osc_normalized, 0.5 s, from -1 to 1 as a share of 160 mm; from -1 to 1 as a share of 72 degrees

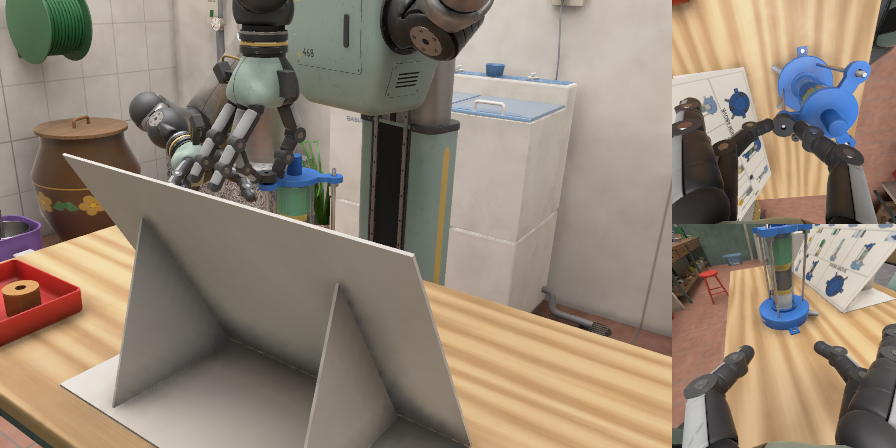R 432 93 93, 6 94 -34, 100 -6 0, 70, tips 0 -44 145, 23 103 129, 0 43 146, -23 102 129. L 500 310 207, -1 0 -100, -100 -2 1, 21, tips 0 20 144, 23 -93 137, 0 -19 146, -23 -93 137. Camera 969 977 438, -62 -70 -35, -75 66 2

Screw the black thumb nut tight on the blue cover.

[0.000, 0.000, 0.000, 0.000, 0.000, 0.000, -0.11, 0.000, 0.000, 0.000, 0.000, 0.000, 0.000, 0.000, 0.000, 0.000, 0.000, 0.000, 0.000, -0.002, 0.002, 0.001, -0.001, 0.000, -0.415, 0.90, 0.000, 0.000, 0.000, 0.000, 0.015, 0.007, 0.000, 0.009, -0.005, 0.000, 0.019, 0.013]
